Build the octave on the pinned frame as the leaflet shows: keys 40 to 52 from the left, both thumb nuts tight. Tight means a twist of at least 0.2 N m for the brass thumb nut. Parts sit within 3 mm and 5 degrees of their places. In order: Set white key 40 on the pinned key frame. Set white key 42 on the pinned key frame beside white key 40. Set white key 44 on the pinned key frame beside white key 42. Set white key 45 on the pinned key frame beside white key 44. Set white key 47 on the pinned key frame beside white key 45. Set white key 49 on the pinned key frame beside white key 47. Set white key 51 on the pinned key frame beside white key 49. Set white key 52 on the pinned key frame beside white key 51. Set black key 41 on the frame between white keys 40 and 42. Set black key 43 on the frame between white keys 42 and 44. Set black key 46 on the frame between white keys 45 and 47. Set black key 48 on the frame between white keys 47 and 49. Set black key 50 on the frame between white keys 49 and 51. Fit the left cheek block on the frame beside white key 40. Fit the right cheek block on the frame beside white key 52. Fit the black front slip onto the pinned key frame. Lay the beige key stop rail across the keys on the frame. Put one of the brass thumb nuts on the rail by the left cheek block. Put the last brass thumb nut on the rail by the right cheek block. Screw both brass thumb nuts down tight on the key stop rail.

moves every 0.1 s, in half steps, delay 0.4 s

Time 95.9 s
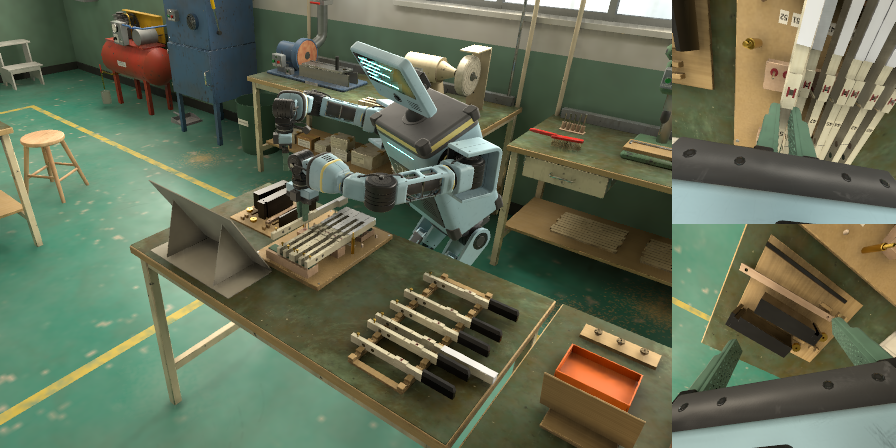C530 R456706718500600500510500401110e479668789 L476731652501600499575499434012e537679607

L498504498500496500500
L498510498500494500500
L500514500
L500516500
L500520500e502504498
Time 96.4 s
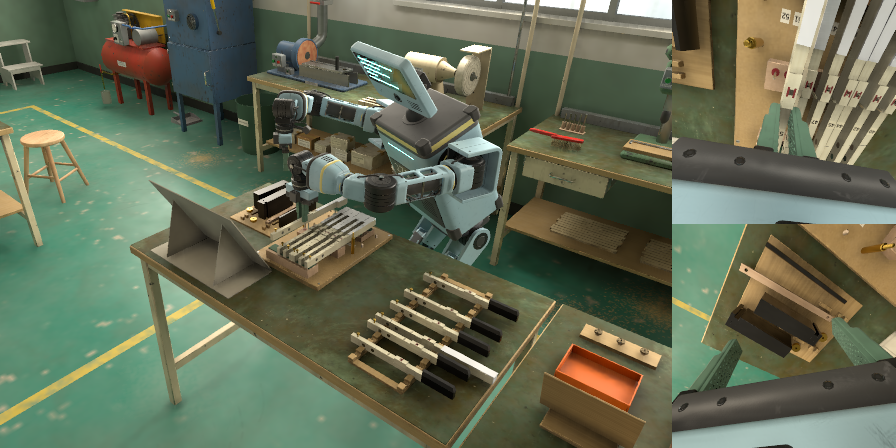C530 R456706718500600500510500401110e479668790 L476731652501600499575499434012e537679607

L500526500
L500526500
L500526500
L500522500
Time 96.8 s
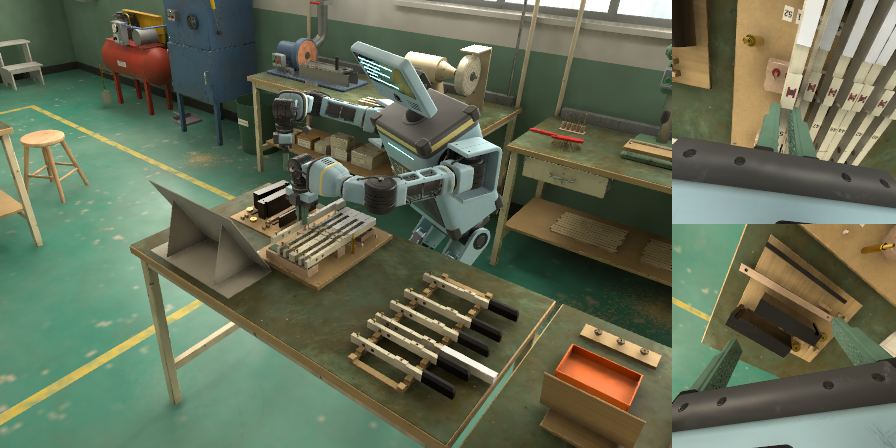C530 R456706718500600500510500401110e479668790 L475734652501600499577499436012e537681607

L500516500
L500508500
hold
hold
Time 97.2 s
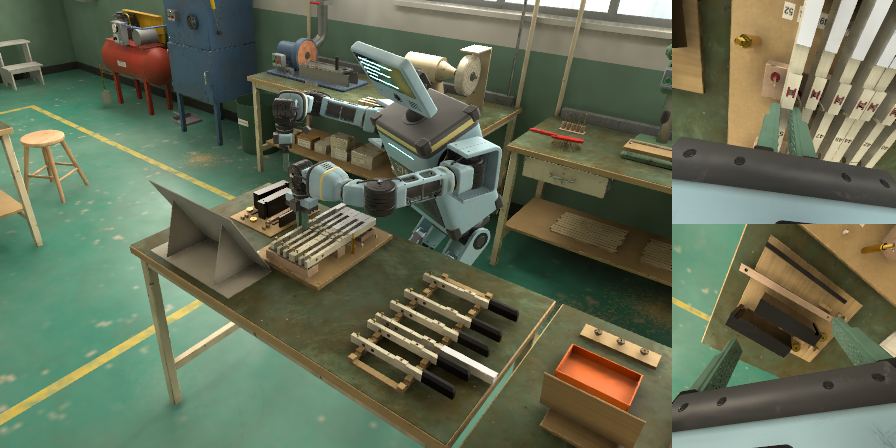C530 R456706718500600500510500401110e479668790 L475740652501600499577499436012e537683607

L500500500500500500510
L500500500500500500504
hold
hold
L500498500
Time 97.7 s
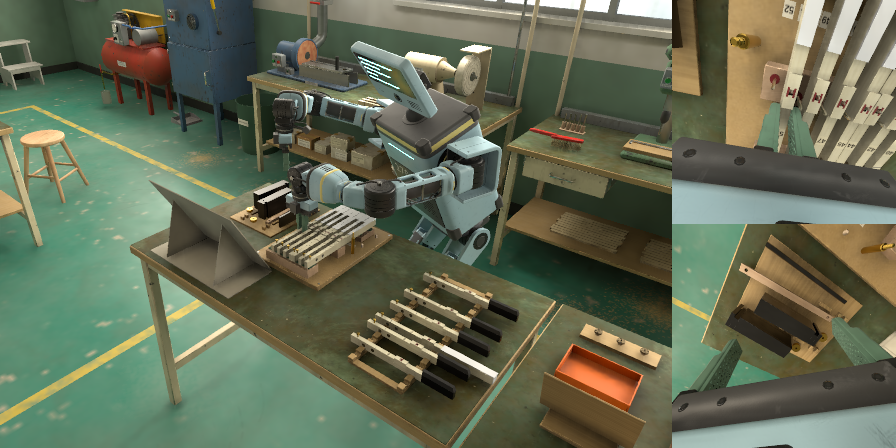C530 R456706718500600500510500401110e479668790 L475742652501600499577499436012e537684607

L500480500
L500458500
L503440496
L510436487500504500500
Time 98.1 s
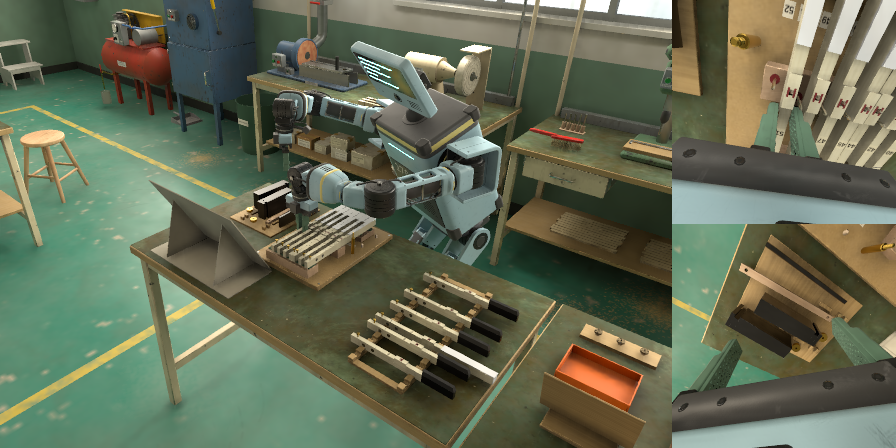C530 R456706718500600500510500401110e479668790 L475742652501600499577499436016e537684607

L526454464500512500500e523472459
L542482438500522500500e539486435
L560498412500532500500e561498410
L573502396500536500510e576504403
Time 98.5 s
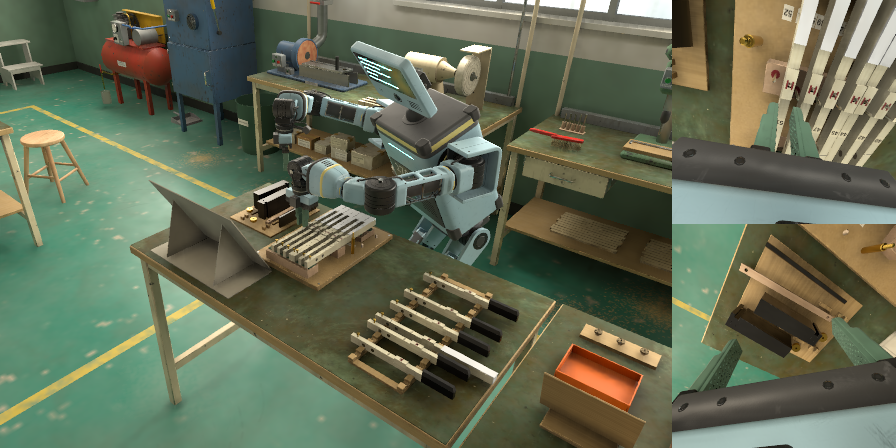C530 R456706718500600500510500401110e479668790 L475736652501600499577499436016e537681607

L578500389500538500500e588504405
L578498389500540500500e595502414
L578502389500540498500e597502424
L576500388500540498500e604500433
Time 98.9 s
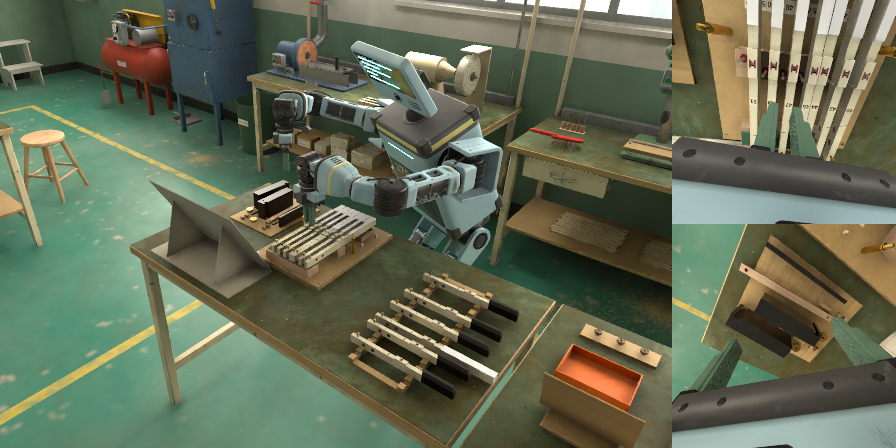C530 R456706718500600500510500401110e479668790 L482728642500600499568499427016e546677594

L579500387500538498500e608500442
L578500389498538500500
L578502389498540500500
L578500389500540498500
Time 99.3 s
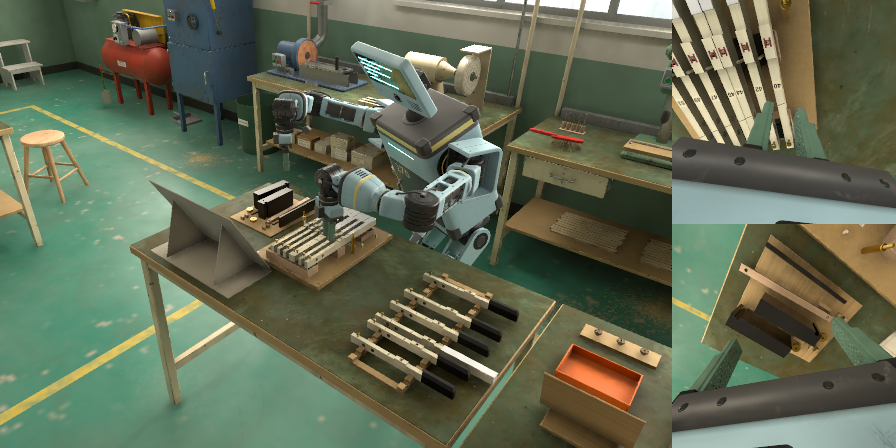C530 R456706718500600500510500401110e479668790 L501728616500600500541500409026e566678575

L578500389500540498500
L578500391498540500500e599494487
L580500389498540500500e592492494
L578500389500540500500e587496500
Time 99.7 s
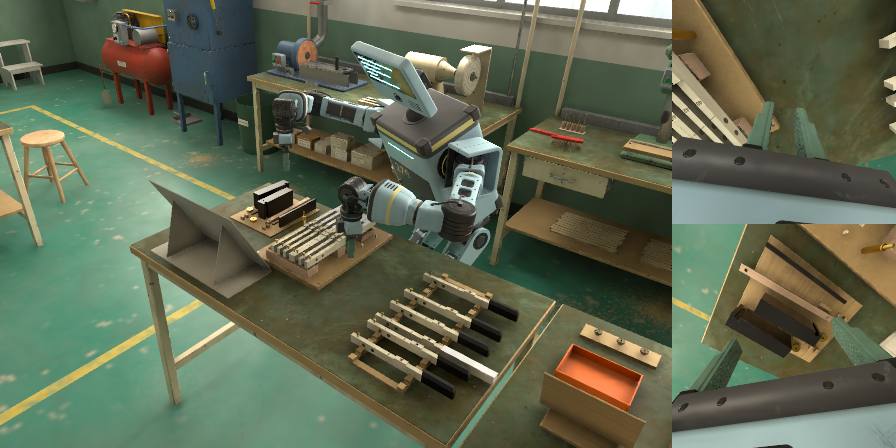C530 R456706718500600500510500401110e479668790 L518728592500600500514500401026e590678564

L578506389500540498500e574502504
L578512391498540498500e568502507
L578526391498540500500e558500507
L578544391500540500500
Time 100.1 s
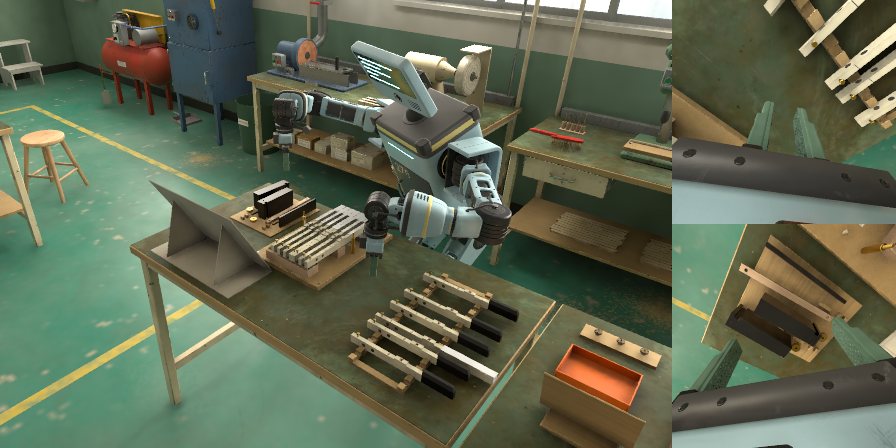C530 R456706718500600500510500401110e479667790 L535728568500600500484500401026e611678561

L573556398500536500500
L562560413500532500500
L542550442498522500500
L523532467498512500500
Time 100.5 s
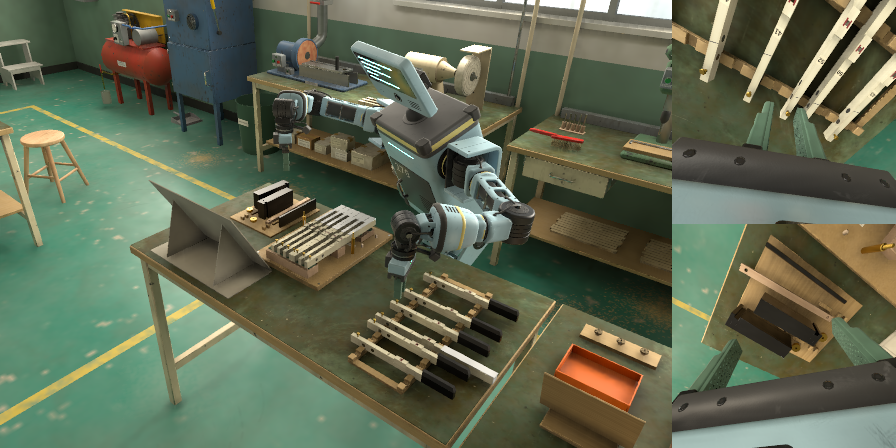C530 R456706718500600500510500401110e479668790 L550730547501600500460501409026e627678562

L508514487498506500500
hold
hold
hold
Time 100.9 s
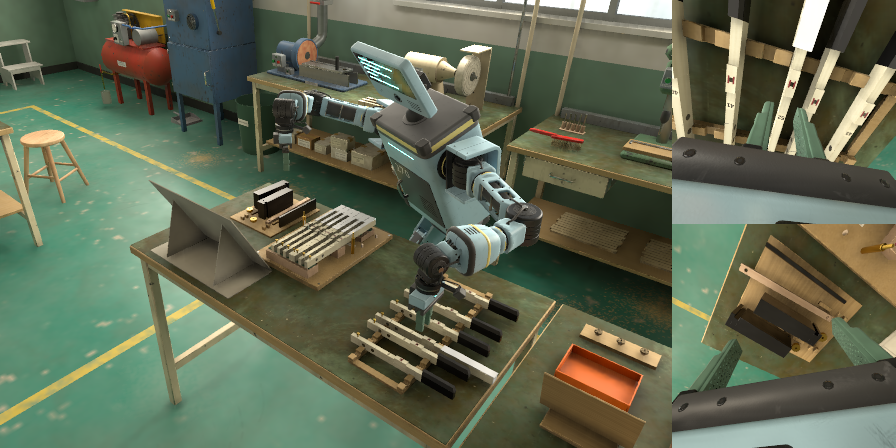C530 R456706717500600500510500401110e479668790 L566743526501600501437501422026e632680563

hold
L500510500
L500520500
L500526502
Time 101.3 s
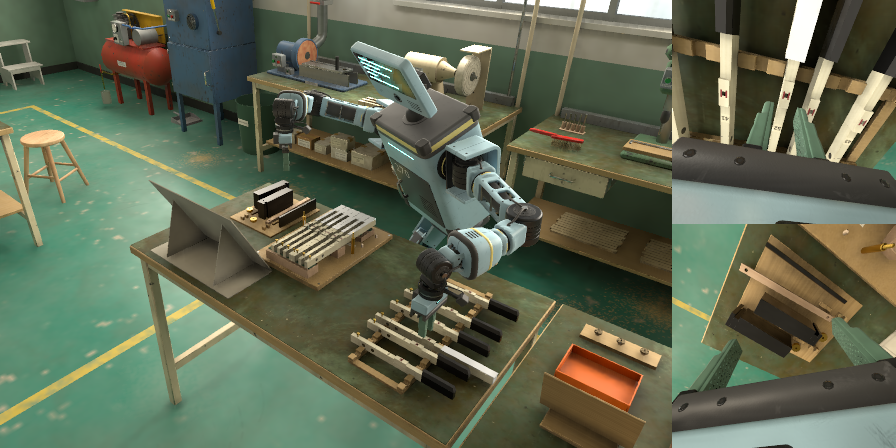C530 R456706718500600500510500401110e479668790 L567744525501600500435501424026e632680563

L500524502
L500514500
L500504500500500500474
L500500500
hold
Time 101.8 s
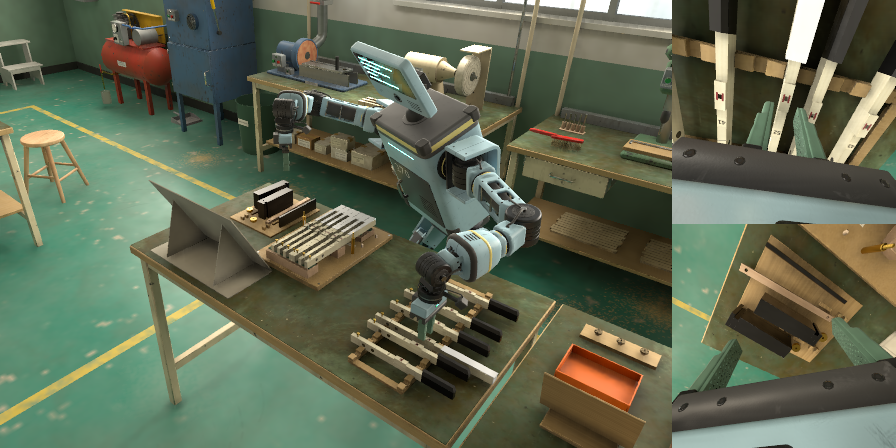C530 R456706718500600500510500401110e479668789 L567748525501600500435501424026e632681563

hold
L500498500
L500486500
L498466502
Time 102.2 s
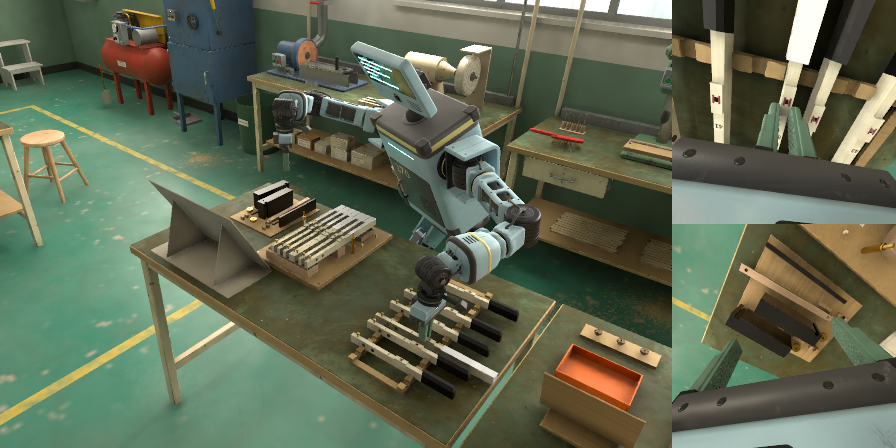C530 R456706718500600500510500401110e479668789 L567750525501600500435501424012e631681563

L490436515500494500500
L477410533500488500500
L458402564500480500500
L439408590500472500500
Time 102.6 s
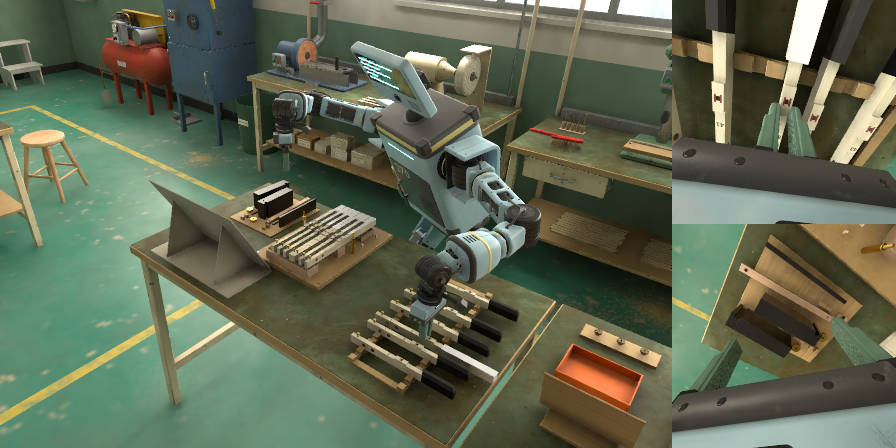C530 R456706717500600500510500401110e479668789 L567748525501600500435501424012e631681563

L429434604500466500500e463488492
L424462610502464500500e449486490
L422484611502464500500
L422496611502464500500
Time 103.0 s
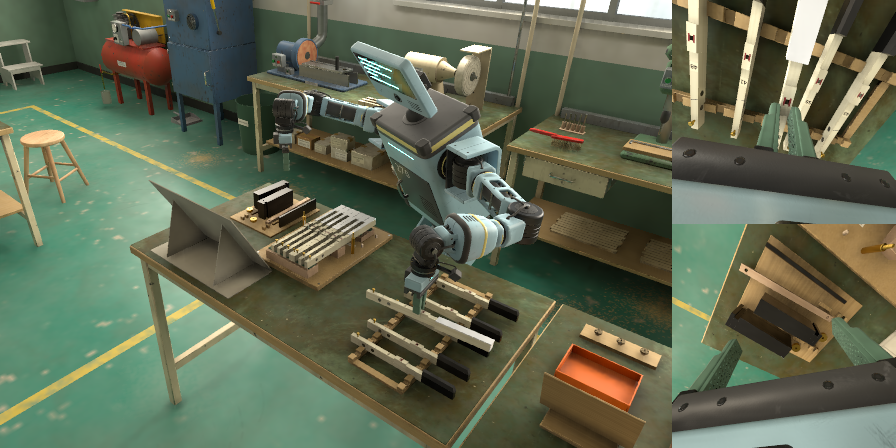C530 R456706717500600500510500401110e479668789 L560729535500600500445500417012e631679563

L421500613502462500500
L423502613502462500500
L423500613500464500500
L424500612500464500500e401494513
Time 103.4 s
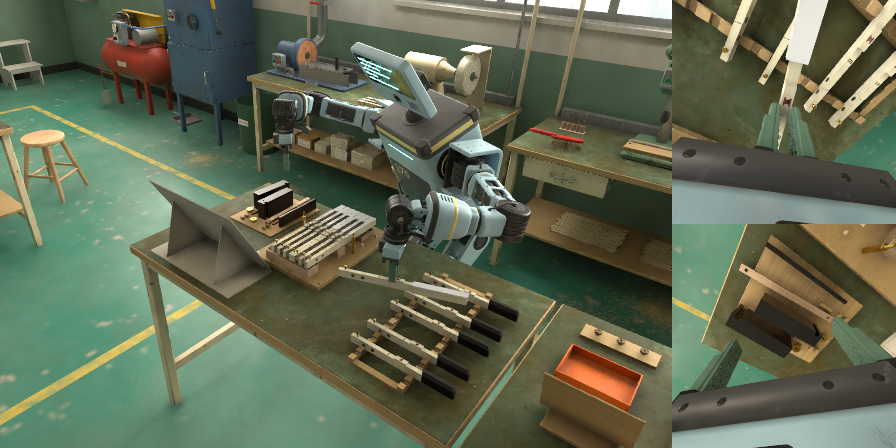C530 R456707718500600500510500401110e479668789 L546722555501600500466500406012e621676561

L424498612502462500500e398492520
L424498612502462500500e392494530
L424502612500462500500e391498537
L424500610500464502500e391496548
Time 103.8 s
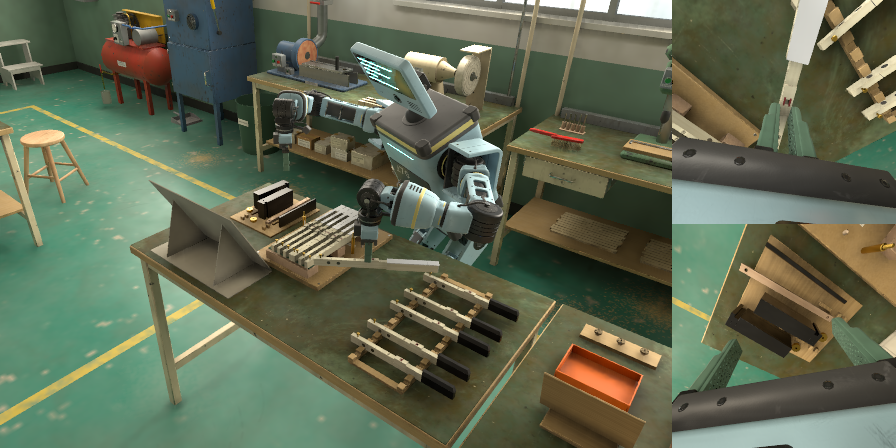C530 R456706717500600500510500401110e479668789 L527722582501600500496500400012e603677561

L424498610500464502500e396494557
L424498612502462500500e399494565
L426500612502462500500e401496574
L426500612500464500500e406498584
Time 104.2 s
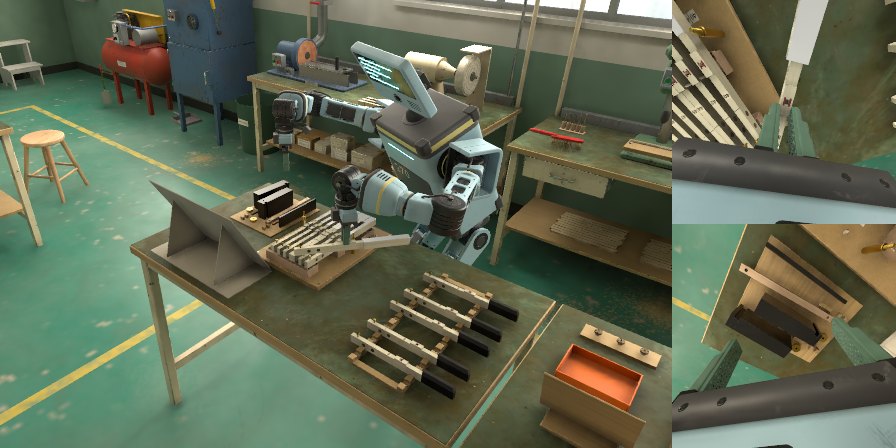C530 R456707717500600500510500401110e479668789 L513722603501600500521500402012e580676567

L424498610500464502500e415494590
L426502610500464502500e422494599
L434516601500466500500e434504597
L440522588500472500500e447508593
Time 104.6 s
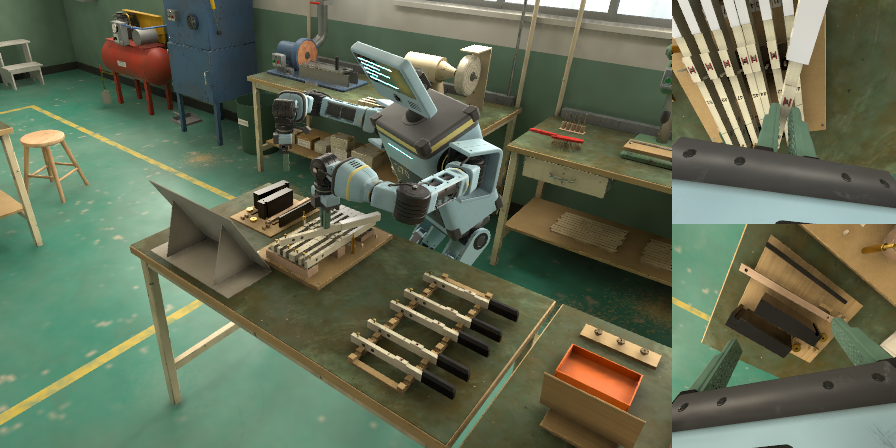C530 R456707717500600500510500401110e479668789 L494722629501600500550499413012e557675581

L460530559500480500500
L479524529500490502500
L493516507502496502500
hold
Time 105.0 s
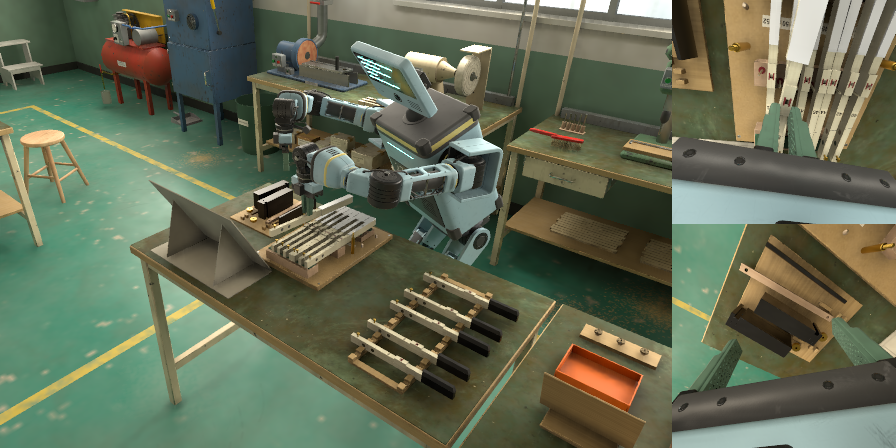C530 R456706718500600500510500401110e479667789 L479724652501600499570499429012e540674602

hold
L500500500
hold
L500506500500498500500
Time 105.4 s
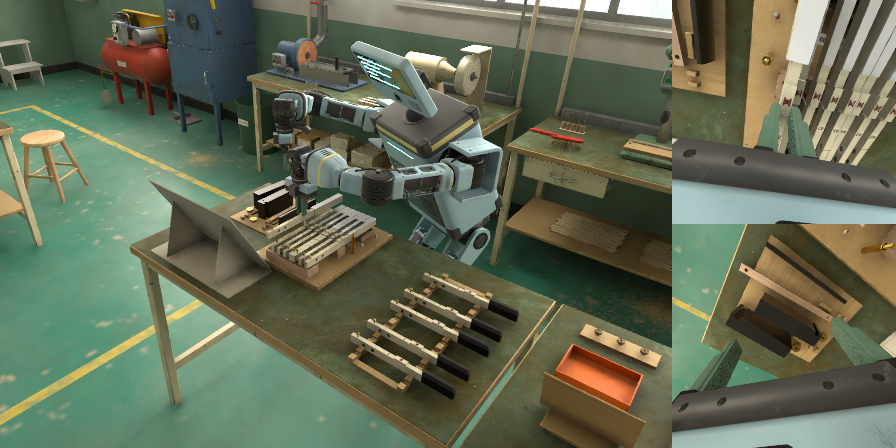C530 R456706718500600500511500401110e479668790 L474728658500600499575499434012e535676612

L498510498500496500500
L498516498500496500500
L500520500
L502526502
L500528500
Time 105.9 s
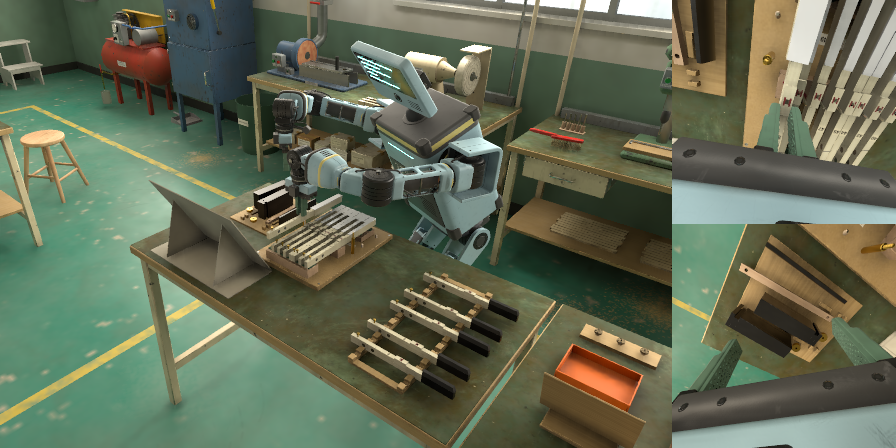C530 R456706718500600500510500401110e479668790 L474729658500600500576500435012e535677611

L500526500
L500520500
L500512500
hold
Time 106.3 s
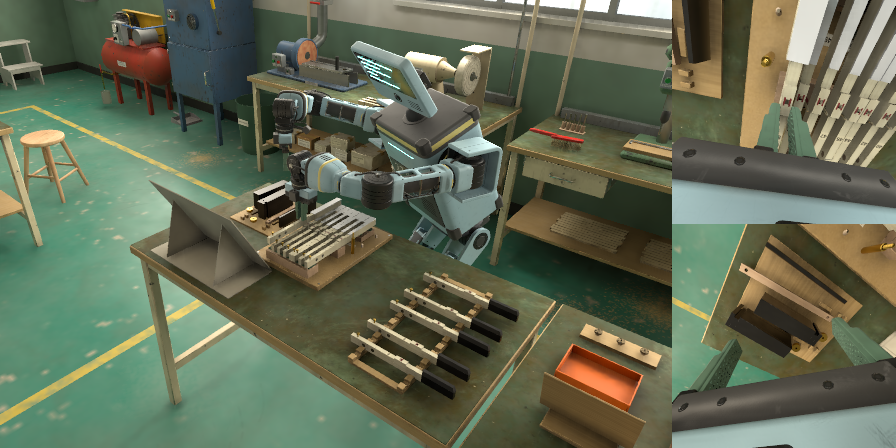C530 R456706718500600500510500401110e479668790 L474733658500600500577500436012e535679611

hold
hold
L500498500500500500510
L500500500500500500504
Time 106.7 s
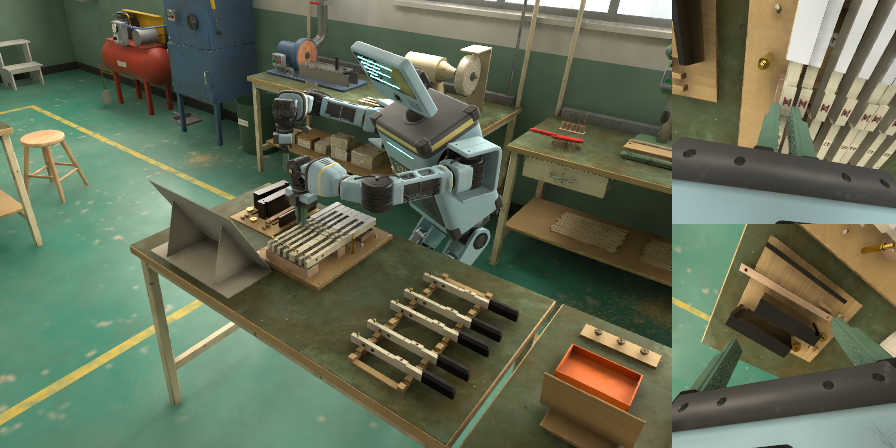C530 R456706718500600500510500401110e479668790 L474738657500600500577500436012e535682611

L500500500
hold
L500486500
L502464498
L512448486500506500500e507466481
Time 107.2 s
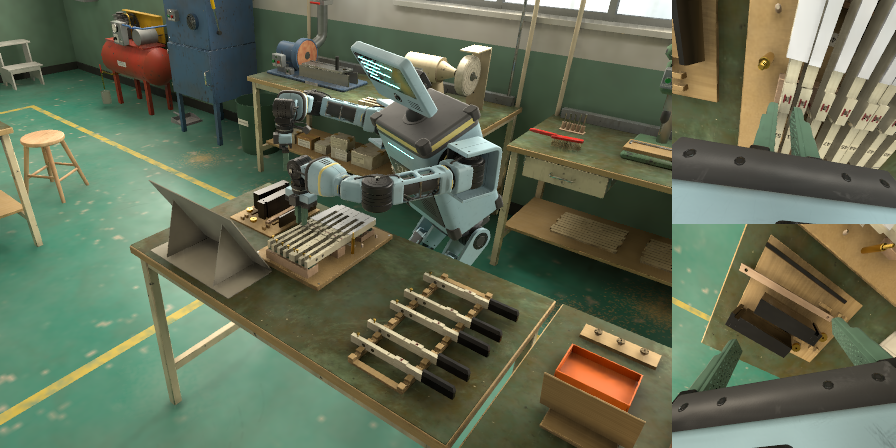C530 R456706718500600500510500401110e479668790 L474738657500600500577500436016e535682611

L530444466500514500500
L550454439500522500500
L572478414500532500500
L585496400500538500500
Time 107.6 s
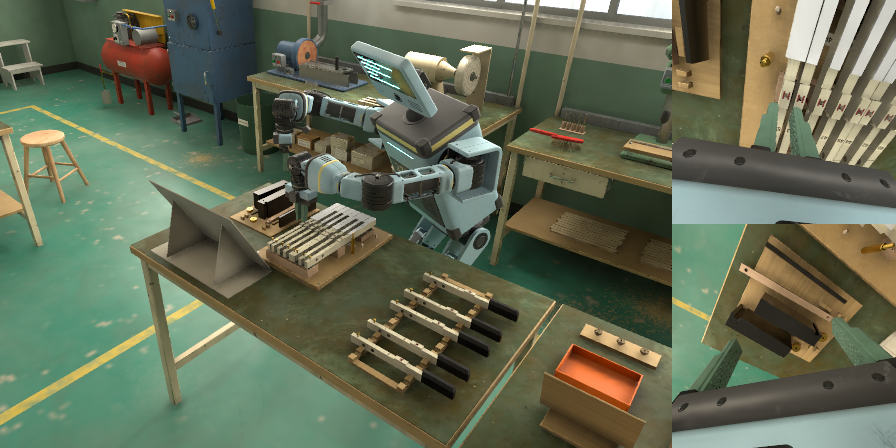C530 R456706718500600500510500401110e479668790 L475733657500600500576500435016e535680611

L589502397500540498500e587502398
L589500395498540498510e596498406
L589502395498542498500e602500415
L591502395500542500500e611504424
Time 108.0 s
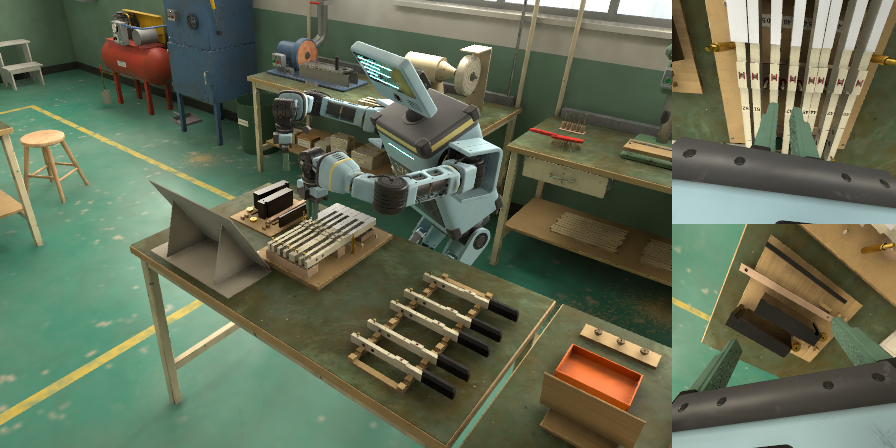C530 R456706718500600500510500401110e479668790 L487725643500600500563500422016e543676597

L591500395500540500500e618504433
L592502393498540498500e622504444
L591504395498540498500e622504456
L589500395500540498500e627500467
